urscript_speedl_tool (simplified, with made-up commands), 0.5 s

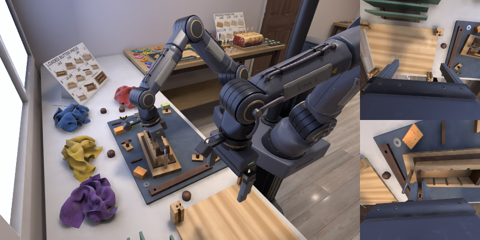R -62 569 613, 27 96 -3, -37 13 92, 9. L 121 422 343, 0 100 0, -48 0 88, 110. Base. Camera 1486, 1 58 81, 100 -2 0

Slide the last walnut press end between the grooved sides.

right: speedl(in_tool([0.002, 0.003, 0.008, -0.09, -0.01, 0.02]), a=5)
right: rq_move(255)
left: speedl(in_tool([0.000, 0.000, 0.000, 0.00, 0.00, 0.00]), a=5)
left: rq_move(0)
set_base([0.000, 0.000, 0.000])
